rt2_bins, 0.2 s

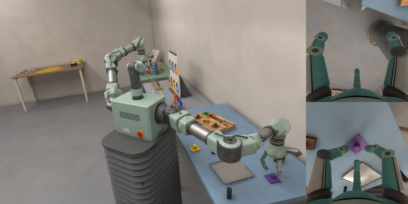R 145 -700 882, 0 0 -100, -87 49 0, 45, tips 0 -31 147, 26 15 147, -26 15 147. L 502 316 1215, 0 0 -100, 0 -100 0, 142, tips 0 82 147, 71 -41 147, -71 -41 147. Base. Camera -870 -787 1648, 74 56 -37, 57 -82 -11

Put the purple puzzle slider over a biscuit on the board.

0 128 128 127 128 128 128 185 128 132 128 125 126 128 131 126 128 128 128 128 128 128 128 0 128 128 128 128 128 128 128 128 128 128 128 128
